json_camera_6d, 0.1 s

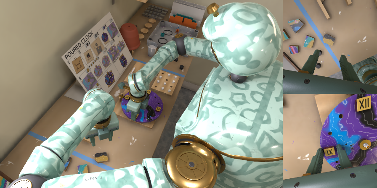R -26 92 998, -8 66 75, 39 -67 63, 33. L -141 163 789, -10 65 75, 92 -24 32, 50. Base. Camera 867, 9 -66 -75
{"right": {"position": [-0.026, 0.092, 0.998], "rotation": [-0.919, -0.339, 0.203, 0.388, -0.671, 0.632], "gripper": 0.033}, "left": {"position": [-0.141, 0.163, 0.789], "rotation": [-0.390, -0.719, 0.575, 0.916, -0.238, 0.324], "gripper": 0.050}, "base": [0.000, 0.000, 0.000]}

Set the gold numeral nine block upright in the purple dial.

{"right": {"position": [-0.026, 0.092, 0.998], "rotation": [-0.919, -0.339, 0.203, 0.387, -0.671, 0.632], "gripper": 0.038}, "left": {"position": [-0.141, 0.163, 0.789], "rotation": [-0.390, -0.719, 0.575, 0.916, -0.238, 0.324], "gripper": 0.050}, "base": [0.000, 0.000, 0.000]}
